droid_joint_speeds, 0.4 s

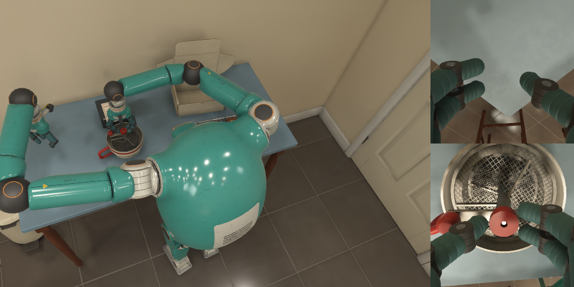R joints 101 5 -72 73 89 -90 -170, 374 173 953, -1 0 -100, -21 -98 0, 27, tips 0 -22 145, 12 22 146, -12 22 146. L joints 55 102 -36 108 104 -93 58, 374 448 1055, 2 2 -100, -84 -53 -3, 32, tips 0 25 146, 12 -24 147, -12 -24 147. Torso joints 480. Base. Camera -442 361 2129, 42 -35 -84, -51 -85 11

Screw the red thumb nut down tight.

[0.00, 0.00, -0.02, 0.00, -0.01, 0.02, 0.00, 0.86, 0.000, -0.004, 0.000, 0.000, -0.011, 0.000, 0.000, -0.001, 0.000, 0.00, 0.01, 0.00, 0.00, 0.01, 0.00, 0.00, 0.75, 0.000, 0.000, 0.000, 0.000, 0.000, 0.000, 0.000, 0.000, 0.000, -0.001, 0.000, 0.000, 0.000]
